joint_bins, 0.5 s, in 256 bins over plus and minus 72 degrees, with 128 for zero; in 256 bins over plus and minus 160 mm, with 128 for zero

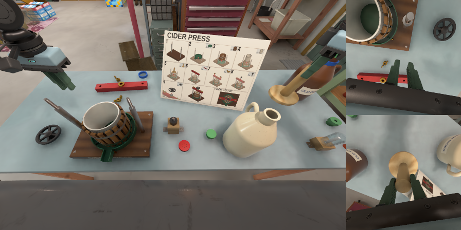R joints 137 61 -95 82 97 -101 -22, 543 -449 998, 0 0 -100, -69 73 0, 31. L joints -30 122 64 99 104 -88 32, 515 364 962, -1 1 -100, 7 100 1, 18. Torso joints 360. Base. Head 0 56. Camera 202 0 1248, 56 0 -83, 0 -100 0

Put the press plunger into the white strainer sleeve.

140 129 136 144 138 112 149 0 128 128 128 128 128 128 128 42 129 128 128 128 128 128
